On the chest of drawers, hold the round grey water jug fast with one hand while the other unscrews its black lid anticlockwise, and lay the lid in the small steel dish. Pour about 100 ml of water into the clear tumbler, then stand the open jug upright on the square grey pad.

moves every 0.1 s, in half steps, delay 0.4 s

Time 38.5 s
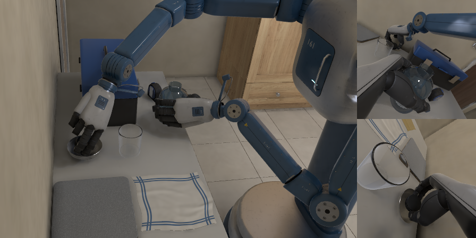C535 R444708501454589500499499400049t520531676i534603678m509599678r485561579l469559572e526617618 L515700563452539579586500552103t522502678i530380678m506376678r482375673l461378655e650724467

Rt503524495
hold
hold
Lt497462502i499524498r501507500l501506501
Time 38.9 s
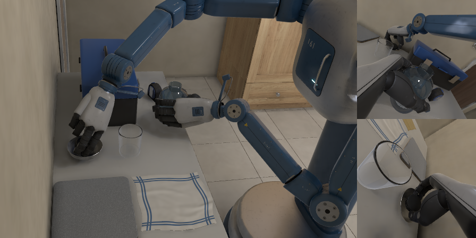C535 R444709501454589500499499400049t520531676i534603678m509599678r485561579l469559572e526617618 L515700563452539579586501552103t522502678i530380678m506376678r482375673l461378655e650724468

Rt503522495i499489498m499489497
Rt501510498i500495499m500495499
Rt500499500i500501500m501500500
Rm500501500
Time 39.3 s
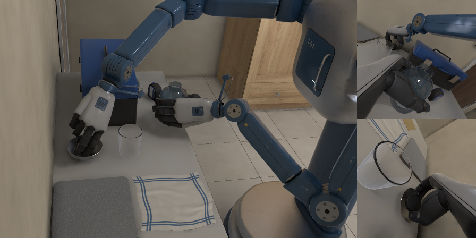C535 R444709501454589500499499400049t520531677i534603678m509599678r485561579l469559572e526617618 L515700563452539579586501552103t522502678i530380678m506376678r482375673l461378655e650724468

hold
Rt500501500i500501500m500501500
Rt500499500i500502500m500502500
Rt500495500i500506500m500507500r500499502l500499502
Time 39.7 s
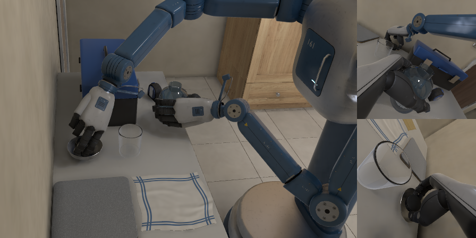C535 R444709501454589500499499400052t520529677i534604678m509600678r485561579l469559572e526617618 L515700563452539579586501552103t522502678i530380678m506376678r482374673l461378655e650724468

Rt501495500i500507500m500507500
Rt501497500r500497509l501497507
Rt502498500m500501500r500498506l501499504
R502492500i500504500l501498507 L502494498
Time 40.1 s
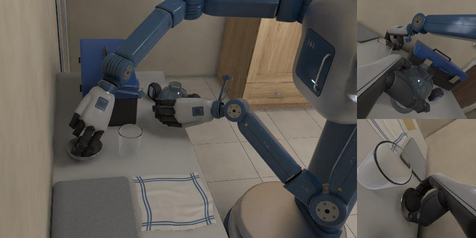C535 R444709501454589500499499400055t520528677i534606678m509602678r485561579l469559572e526617618 L515700563452539579586501552103t522502678i530380678m506376678r482374673l461378655e650724468

R502486500i500504500r500500503l501499506 L502488498
R502480500t500497500 L502480500
R504476500t500499500i500501500r500500503 L504470502
R504464500t500501500i500498500r500500503l501500501 L506458490498498500500
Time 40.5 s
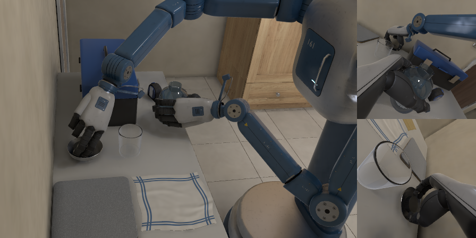C535 R444709501454589500499499400061t521527676i533609678m509608678r486558587l469557578e526617618 L515700563452539579586501552103t522502678i530380678m506376678r482374673l461378655e650724467

R504454500t500501500i500497500r500500503l501500501 L508448474494494500500
R510440508502500504500i500496500r500500503e500464512 L509448448486488502500e480490480
R524428522502500508500i500497500e502442530 L509458424478484502500e486490470
R534416534500500512500e507430548 L507466408476480502500e490490468
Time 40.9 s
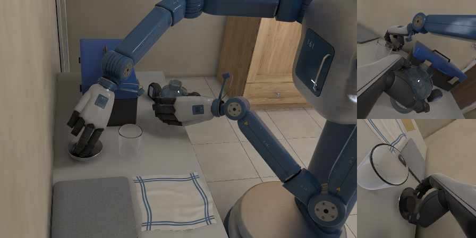C535 R444705501454589500500500400065t522524676i533613678m509608678r486558590l469556584e526614619 L515696563452539579586500552103t521502678i529380678m506376678r482374673l461378655e648723468

R542416542502500514500 L503468406474478502500e486490470
R545418548502500516500 L495472406474478500500e480488472
R545420552502502516500 L487472406474478500500e476486474
R543424556502502516500 L481476406474476500500e472484474
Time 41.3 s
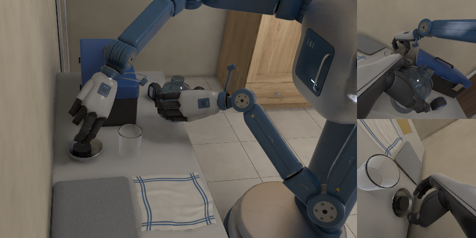C535 R446691504450587500500500400062t522525676i533609678m509608678r486557593l470556585e527601627 L516688549444547569580508560103t521502678i529380678m506376678r482374673l461378655e647722464

R543426556502500516500 L475480408472476500500e468484474
R545430560504500518500 L467482410472476500500e462484478
R545432564504502518500 L461484412474476500500e460482480
R541434566502502518500 L455486414474476500500e456480484
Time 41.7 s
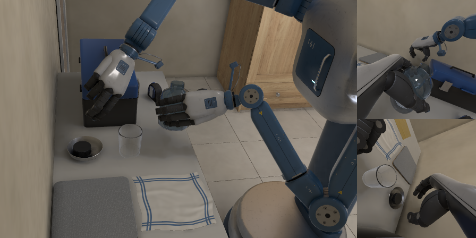C535 R455673514439579500499500400062t522525676i533608678m509608678r486557594l470556585e531589643 L514683528434557549569520569103t521502678i529380678m506376678r482374673l461378655e644720458

R539434568502502518500 L449490419474476498500e454480487
R535438570504502518500 L443492423474476498500e450478491
R533442568504502518500 L437494425474476500500e448478495
R527450558502502514500 L439496435472478498500e446478497
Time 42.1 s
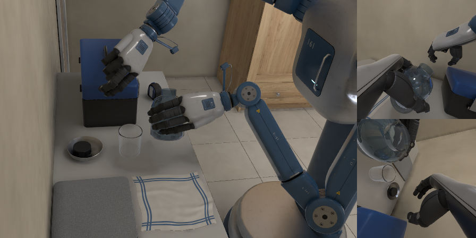C535 R463658527428570501499501400062t522525676i533608678m509608678r486557594l470556585e538585661 L506681508427563526557534575103t521502678i529380678m506376678r482374673l461378655e637716453

R521458548502500510500 L447494449470482496500e446476497
R514470534502500508500 L466494468468488494500e456476494
R510480520502502506500 L488500488468494492500e472480490
R506490510e500506502 L500508496472498490500
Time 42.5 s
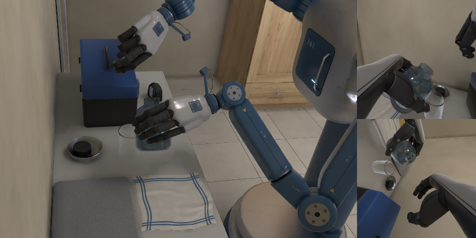C535 R470645542419559502498501400062t522525676i533608678m509608678r486557594l470556585e547584676 L492681490425567502545548576103t521502678i529380678m506376678r482374673l461379655e627712451

R504494502e496506496 L504514498478500492500
L504514496484500494500
L502510496490500496500
L502502498494500496500
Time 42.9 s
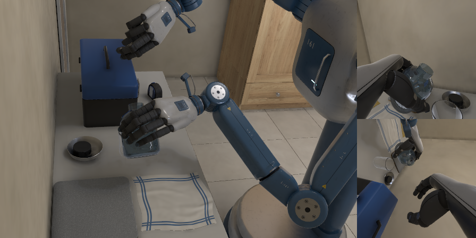C535 R472639549416554502498501400062t522525676i533608678m509608678r486557594l470556585e551584682 L486681484429568482542562566103t521502678i529380678m506376678r482375673l461379655e621708450

R504498500
hold
hold
L504496500498500498500
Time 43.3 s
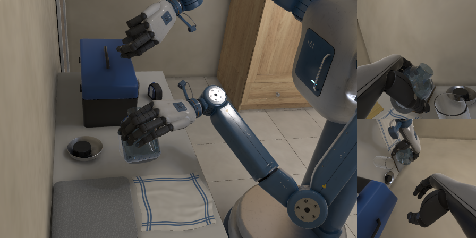C535 R472639549416555503498502400062t522525676i533608678m509608678r486557594l470556585e551584682 L486685483431568474544567560103t521502678i529380678m506376678r482375673l461379655e621708448

L504496498494500498500
L506498498488500496500
L506498498484500494500
L506500498478500492500
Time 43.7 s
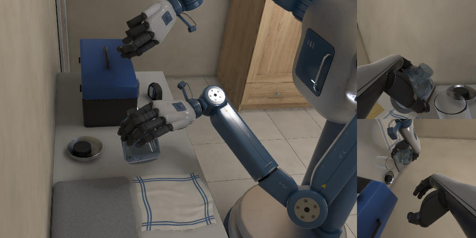C535 R472639549416555503498502400062t522525676i533608678m509608678r486557594l470556585e551584682 L486685483432569474545567559103t521502678i529380678m506376678r482375673l461379655e621707448

L504500500474500490500
L502500500476500490500
L502498500478500492500e486486488
L504496500482502494500
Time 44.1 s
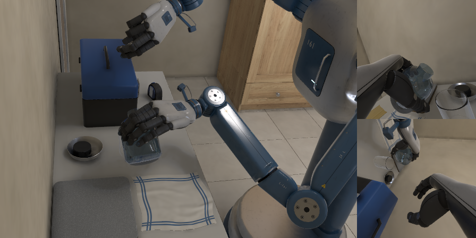C535 R472639549416555503498502400062t522525676i533608678m509608678r486557594l470556585e551584682 L487685482434568467547571552103t522502678i529380678m506376678r482375673l461379655e620706447

L504494500486502494500t501454500i500526497m500515498r500506500l500503500
L502494500490500494500
L502494502490500496500
L502496502490500496500t500457498i500527497m500517497r501506500l500504501
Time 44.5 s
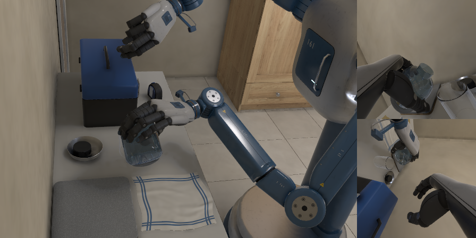C535 R472639549416555503498502400062t522525676i533608678m509608678r486557594l470556585e551584682 L487686482438564455551576539103t522502678i529380678m506376678r482375673l461379655e618704445

L502496502490500496500
L502494500492500498500t499457498i500528497
L504494500494500498500t499456498i500529497m501518498
L504494500496500498500
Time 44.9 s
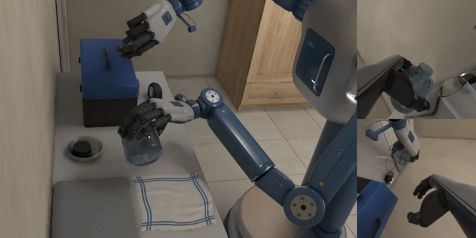C535 R472639549416555503498502400062t522525676i533608678m509608678r486557594l470556585e551584682 L487686482440562450554578532099t524498678i530379678m505376678r482374673l461379655e617703444

hold
L504494500498500498500i499529497m500519497
L504496500
hold
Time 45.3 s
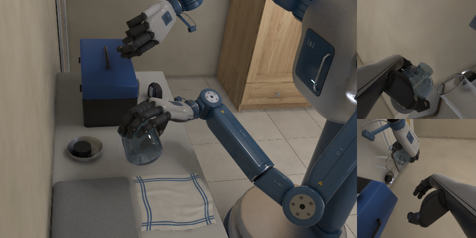C535 R472639549416555503498502400062t522525676i533608678m509608678r486557594l470556585e551584682 L487686482441560446555579528097t525497677i530380678m506377678r482375673l460380655e616703444

hold
hold
L502494502496500498500
L502492502492500498500
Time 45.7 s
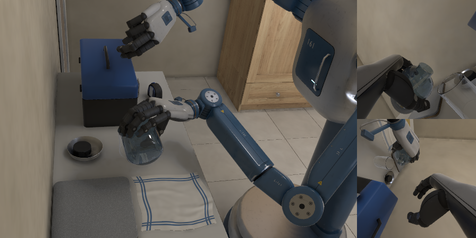C535 R472639549416555503498502400062t522525676i533608678m509608678r486557594l470556585e551584682 L487686482442560446556579527097t525497677i529381678m506377679r482375673l460380655e616702444

L502492502494500498500
hold
hold
L504496498
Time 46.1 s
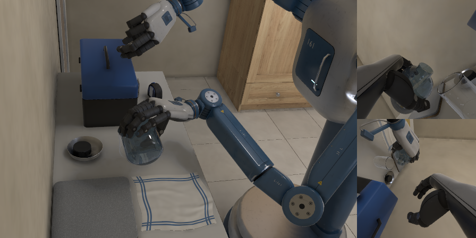C535 R472639549416555503498502400062t522525676i533608678m509608678r486557594l470556585e551584682 L487685482442559444556579526097t525497677i529381678m506377679r482375673l460380655e615702444

hold
hold
hold
L504494500498500498500
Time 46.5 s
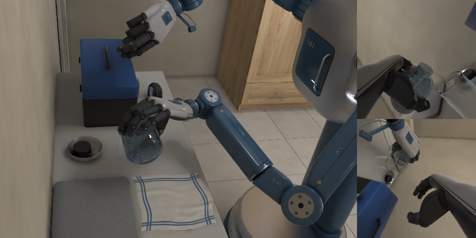C535 R472639549416555503498502400062t522525676i533608678m509608678r486557594l470556585e551584682 L487685482442559443556579524097t525497677i529381678m506377679r482375673l460380655e615702444

L502494500496500498500
L502494500496500498500
hold
L504494500
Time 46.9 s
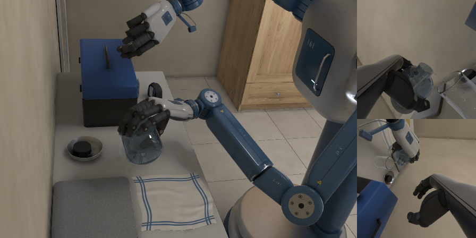C535 R472639549416555503498502400062t522525676i533608678m509608678r486557594l470556585e551584682 L487685482442559444556579524097t525497677i529381678m506377679r482375673l460380655e615702444

hold
hold
hold
hold
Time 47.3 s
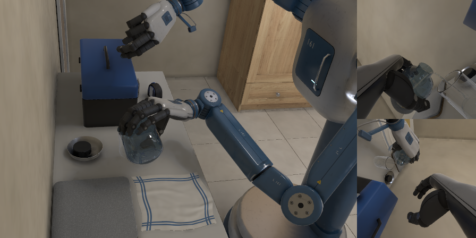C535 R472639549416555503498502400062t522525676i533608678m509608678r486557594l470556585e551584682 L487685482443558442557579523097t525497677i529381678m506377679r482375673l460380655e615702444

L502494500498500500500
hold
L504494500498500498500
Le494494496
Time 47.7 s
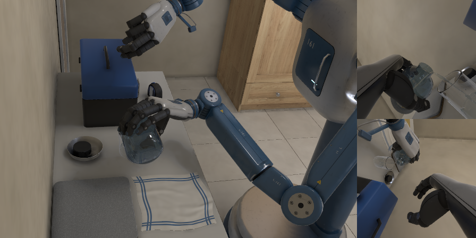C535 R472639549416555503498502400062t522525676i533608678m509608678r486557594l470556585e551584682 L487685482443558442557579523097t525497677i529381678m506377679r482375673l460380655e615702444

hold
hold
L502496500500500500500
hold
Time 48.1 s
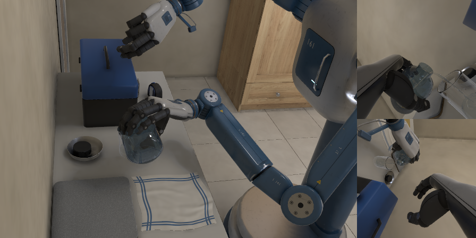C535 R472639549416555503498502400062t522525676i533608678m509608678r486557594l470556585e551584682 L487685482443558442558579522097t525497677i529381678m506377679r482375673l460380655e614701444

L504494500498500498500
L504494500496500498500
hold
hold
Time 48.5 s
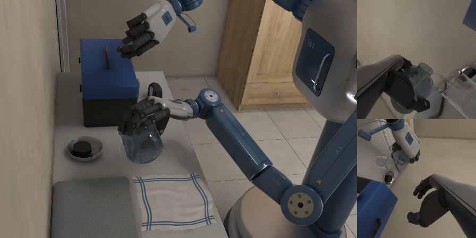C535 R472639549416555503498502400062t522525676i533608678m509608678r486557594l470556585e551584682 L487685482443558442558579522097t525497677i529381678m506377679r482375673l460380655e614701444

hold
L502494500498500500500
L502494500496500498500
hold
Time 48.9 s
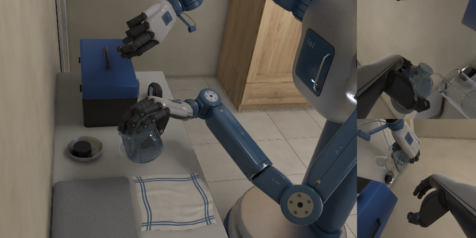C535 R472639549416555503498502400062t522525676i533608678m509608678r486557594l470556585e551584682 L487685482443557441558579520097t525497677i529381678m506377679r482375673l460380655e614701444

hold
hold
hold
hold
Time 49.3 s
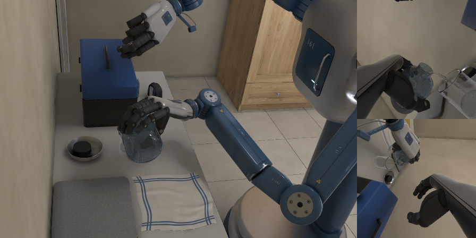C535 R472639549416555503498502400062t522525676i533608678m509608678r486557594l470556585e551584682 L487685482444556440558579519097t525497677i529381678m506377679r482375673l460380655e614701443

hold
hold
hold
L504494500498500500500
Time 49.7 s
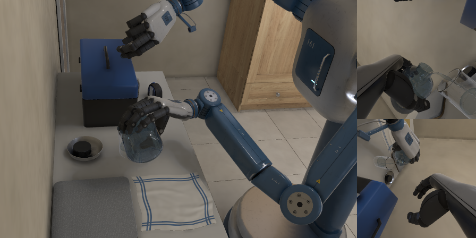C535 R472639549416555503498502400062t522525676i533608678m509608678r486557594l470556585e551584682 L487685482444556440559579519097t525497677i529381678m506377679r482375673l460380655e614701443

hold
hold
L502496500
hold
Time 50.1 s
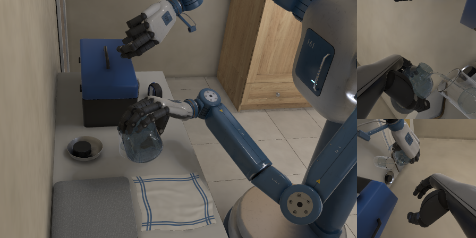C535 R472639549416555503498502400062t522525676i533608678m509608678r486557594l470556585e551584682 L487685482444556440559579519097t525497677i529381678m506377679r482375673l460380655e614701443

hold
hold
hold
hold
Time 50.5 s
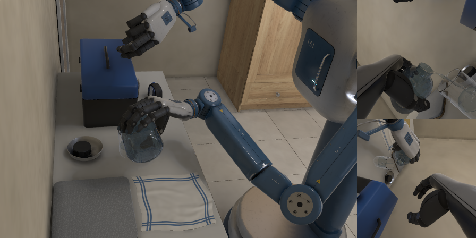C535 R472639549416555503498502400062t522525676i533608678m509608678r486557594l470556585e551584682 L487684482443556439558579518097t525497677i529381678m506377679r482375673l460380655e614701443

hold
hold
hold
hold
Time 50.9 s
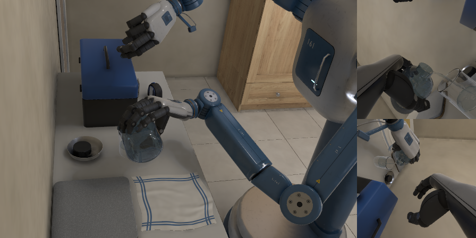C535 R472639549416555503498502400062t522525676i533608678m509608678r486557594l470556585e551584682 L487684482444556439558579518097t525497677i529381678m506377679r482375673l460380655e614701443

hold
hold
hold
L504496498508500502500
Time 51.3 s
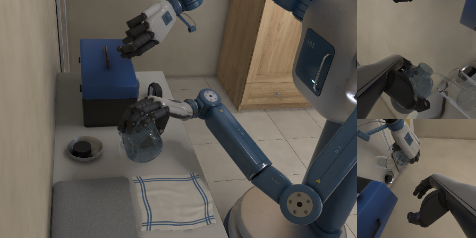C535 R472639549416555503498502400062t522525676i533608678m509608678r486557594l470556585e551584682 L487684482444556439558579518097t525497677i529381678m506377679r482375673l460380655e614701443

L504498496516500504500
L506500494524500508500
L506500494532500512500e514512504
L506498496536500512500
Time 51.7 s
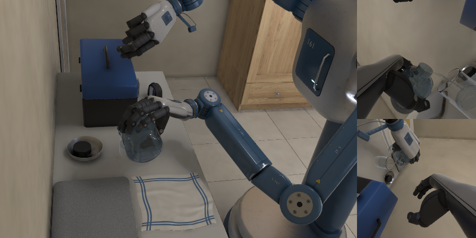C535 R472639549416555503498502400062t522525676i533608678m509608678r486557594l470556585e551584682 L487684482443556439558579519097t525497677i529381678m506377679r482375673l460380655e614701444

L504494494534500512500
L504492498534500512500
L502492496534500512500e512512512
L490488478532496514500e508506504
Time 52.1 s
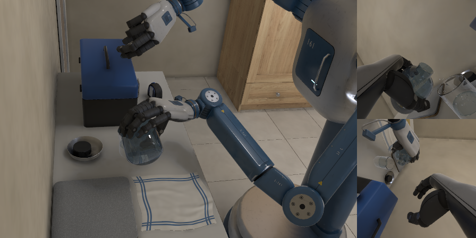C535 R472639549416555503498502400062t522525676i533608678m509608678r486557594l470556585e551584682 L487686482439563452553577535097t525497677i529381678m506377679r482375673l460380655e617704445

L480488456532494516500e506504500
L473490444532492516500e506504500
L473492442532492516500e504502500
L473490444532492516500e502502502
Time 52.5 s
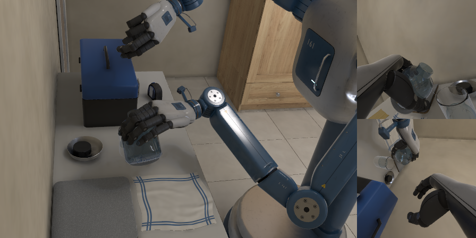C535 R472639549416555503498502400062t522525676i533608678m509608678r486557594l470556585e551584682 L487685482433568470546570555097t525497677i529381678m505377679r482375673l460380655e621707447

L473490444532492516500e500502504
L473490444530492516500e498502506
L473492444530492516500e496502508
L473492444532492516500e494502510
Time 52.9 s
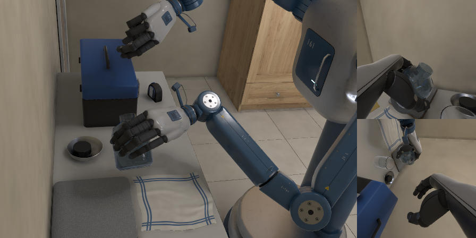C535 R472639549416555503498502400062t522525676i533608678m509608678r486557594l470556585e551584682 L480684471427566484535558573097t525497677i529380678m505377679r482375673l460380655e623708447

L473492444532490516500e492500512
L473490446532490516500e488500514
L471490448532492516500e486500514
L471492446532492516500e484498514
